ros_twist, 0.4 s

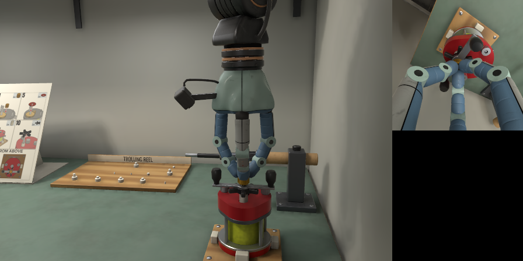R 416 -211 151, 1 -1 -100, 95 31 1, 3, tips 0 -8 146, 9 5 146, -8 6 146. Base. Camera -31 -373 309, 86 47 -20, 47 -88 -3

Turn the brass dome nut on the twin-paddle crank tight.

twist: {linear: {x: 0.000, y: -0.001, z: 0.000}, angular: {x: 0.01, y: -0.02, z: -2.01}}
gripper: {position: 0.000}
thumb: {thumb_x: 0.000, thumb_y: 0.008, thumb_z: -0.004}
index: {index_x: -0.010, index_y: -0.006, index_z: -0.009}
middle: {middle_x: 0.011, middle_y: -0.006, middle_z: -0.009}
cmd_vel: {linear: {x: 0.000, y: 0.000}, angular: {z: 0.000}}
